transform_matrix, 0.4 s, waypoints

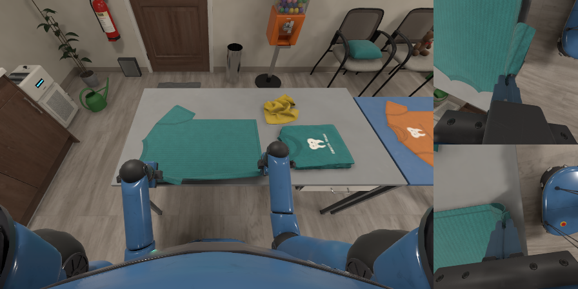R 465 -226 856, 8 0 -100, -100 -1 -8, 4. L 406 254 934, 33 1 -94, -94 -1 -33, 5. Base. Head 0 56. Camera 101 0 1633, 56 0 -83, 0 -100 0
right matrix: 0.009 -0.997 0.079 0.465 -1.000 -0.008 0.003 -0.226 -0.003 -0.080 -0.997 0.856; gripper: 0.004
left matrix: 0.010 -0.943 0.333 0.406 -1.000 -0.009 0.006 0.254 -0.002 -0.333 -0.943 0.934; gripper: 0.005
base: 0.000 0.000 0.000
head: 0.000 0.977

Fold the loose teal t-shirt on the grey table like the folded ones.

right matrix: 0.008 -0.999 0.034 0.480 -1.000 -0.008 0.003 -0.227 -0.003 -0.034 -0.999 0.860; gripper: 0.001
left matrix: 0.011 -0.950 0.313 0.447 -1.000 -0.009 0.006 0.254 -0.003 -0.313 -0.950 0.943; gripper: 0.007
head: -0.002 0.978
